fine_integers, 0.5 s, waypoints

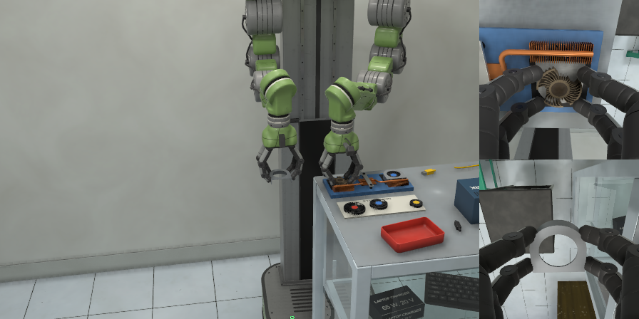R 492 -198 73, 0 0 -100, -7 100 0, 38, tips 19 -28 146, 18 26 146, -18 32 146, -18 -34 146. L 464 -24 31, 0 0 -100, 6 -100 0, 32, tips 18 25 147, 18 -24 147, -18 -23 147, -18 23 147. Base. Camera 1938 -342 836, -90 2 -44, 5 100 -5
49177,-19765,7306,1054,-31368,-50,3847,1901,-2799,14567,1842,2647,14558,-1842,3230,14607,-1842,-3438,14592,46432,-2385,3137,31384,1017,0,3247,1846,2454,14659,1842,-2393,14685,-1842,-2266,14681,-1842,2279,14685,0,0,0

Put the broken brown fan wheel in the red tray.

49184,-19764,7305,1054,-31367,-52,2362,1803,-492,13769,1942,-739,13157,-1742,-655,13021,-1742,263,13198,46537,-2357,4788,31386,1016,-3,1444,1845,1490,14377,1842,-1128,14329,-1842,-1071,14307,-1842,1071,14308,-1,-3,-2
